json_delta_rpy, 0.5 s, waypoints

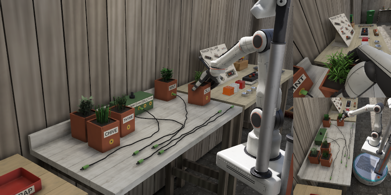R 701 -144 970, 62 20 -76, 35 -93 4, 104, tips 18 -1 178, 28 125 178, 5 125 178, -19 125 173, -41 125 155. Base. Camera -813 1206 1573, 80 -50 -33, -53 -85 0

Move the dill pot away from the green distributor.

{"arm": {"position": {"x": -3.1, "y": 48.9, "z": 9.0}, "rotation": {"roll": -0.2, "pitch": 0.1, "yaw": 0.0}, "grip": 0.66, "thumb": {"thumb_x": 5.3, "thumb_y": 45.8, "thumb_z": 0.0}, "index": {"index_x": 0.9, "index_y": -26.0, "index_z": -2.0}, "middle": {"middle_x": 1.2, "middle_y": -12.9, "middle_z": -2.0}, "ring": {"ring_x": 0.8, "ring_y": -7.2, "ring_z": -0.2}, "little": {"little_x": 2.0, "little_y": -4.4, "little_z": 0.9}}, "base": {"forward": 0.1, "left": 0.0, "turn_left": 0.0}}
